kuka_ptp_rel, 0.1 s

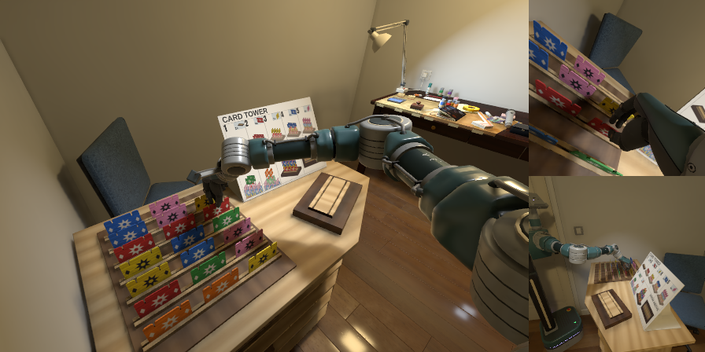R joints 74 72 -85 92 52 -58 61, 580 -437 73, 0 0 -100, 87 -49 0, 9, tips 15 34 124, 24 59 126, 6 58 126, -10 40 66, -21 39 59. Torso joints 661. Base. Camera 253 30 544, 29 -78 -56, -93 -36 2

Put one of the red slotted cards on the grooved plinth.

PTP_REL {A1 -0.29, A2 -0.16, A3 -0.09, A4 -0.21, A5 -0.23, A6 0.32, A7 0.21}
GRIP(0.6)
SET_thumb({thumb_x 0.0, thumb_y 1.2, thumb_z 0.0})
SET_index({index_x 0.0, index_y -2.3, index_z 0.0})
SET_middle({middle_x 0.0, middle_y -2.1, middle_z 0.0})
